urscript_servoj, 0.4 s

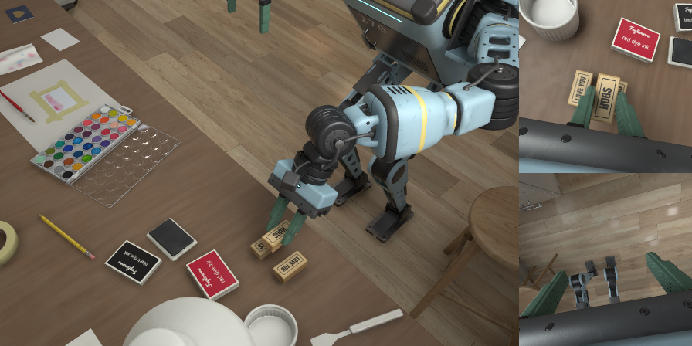R joints 152 38 -85 106 -66 102 -108, 473 -156 187, 0 0 -100, 0 -100 0, 110. L joints 140 35 -103 64 85 -63 34, 773 301 76, 50 1 -87, 3 -100 1, 29. Torso joints 217. Camera 1155 691 820, -44 -52 -73, -76 65 0
servoj([2.6498, 0.6566, -1.4916, 1.8583, -1.1571, 1.7849, -1.8808]) # right
rq_move(0) # right
servoj([2.4439, 0.6032, -1.7930, 1.1129, 1.4914, -1.1027, 0.5943]) # left
rq_move(188) # left
set_torso([0.217])

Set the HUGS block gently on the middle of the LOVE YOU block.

servoj([2.6478, 0.6572, -1.4928, 1.8598, -1.1583, 1.7834, -1.8809]) # right
servoj([2.3960, 0.6464, -1.7745, 1.0475, 1.5150, -1.0617, 0.4649]) # left
rq_move(255) # left
